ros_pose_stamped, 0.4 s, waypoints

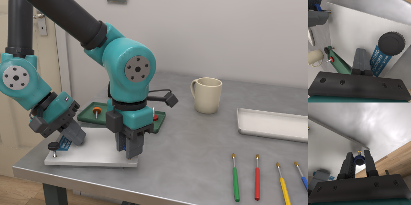R 700 -100 50, 0 0 -100, 74 -67 -1, 24. L 568 -55 35, 64 7 -76, -76 -9 -65, 0. Camera 806 -615 396, -10 91 -41, 99 12 3
right_pose: {position: {x: 0.7002, y: -0.0996, z: 0.0504}, orientation: {x: -0.915, y: -0.403, z: 0.001, w: 0.003}}
right_gripper: {position: 0.0239}
left_pose: {position: {x: 0.5680, y: -0.0548, z: 0.0349}, orientation: {x: -0.700, y: 0.625, z: -0.232, w: 0.256}}
left_gripper: {position: 0.0000}

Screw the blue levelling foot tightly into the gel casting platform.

right_pose: {position: {x: 0.7004, y: -0.0987, z: 0.0503}, orientation: {x: -0.916, y: -0.400, z: 0.000, w: 0.002}}
right_gripper: {position: 0.0389}
left_pose: {position: {x: 0.5686, y: -0.0540, z: 0.0270}, orientation: {x: -0.703, y: 0.624, z: -0.230, w: 0.251}}
